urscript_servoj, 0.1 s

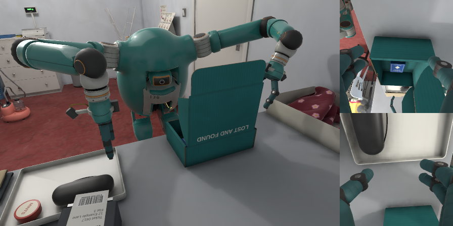R joints 118 81 -83 96 -77 88 43, 539 -297 897, -1 0 -100, -100 2 1, 69, tips 0 -44 146, 12 43 147, -12 43 147. L joints 114 96 -83 105 -51 69 28, 488 264 915, 0 -49 -87, 100 1 0, 96, tips 0 58 146, 12 -56 147, -12 -56 147. Torso joints 364. Base. Camera 1058 -284 1238, -84 29 -46, 34 94 -4
servoj([2.0551, 1.4053, -1.4401, 1.6758, -1.3436, 1.5406, 0.7453]) # right
rq_move(115) # right
set_thumb([0.000, -0.044, 0.146]) # right
set_index([0.012, 0.043, 0.147]) # right
set_middle([-0.012, 0.043, 0.147]) # right
servoj([1.9853, 1.6789, -1.4557, 1.8321, -0.8945, 1.2104, 0.4925]) # left
rq_move(60) # left
set_thumb([0.000, 0.058, 0.146]) # left
set_index([0.012, -0.056, 0.147]) # left
set_middle([-0.012, -0.056, 0.147]) # left
set_torso([0.364])
set_base([0.000, 0.000, 0.0000])

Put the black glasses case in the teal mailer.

servoj([2.0236, 1.4083, -1.4330, 1.4943, -1.3607, 1.5589, 0.5585]) # right
rq_move(114) # right
servoj([1.9858, 1.6787, -1.4555, 1.8314, -0.8942, 1.2114, 0.4923]) # left
rq_move(61) # left
set_thumb([0.000, 0.057, 0.146]) # left
set_base([0.000, 0.000, -0.0001])
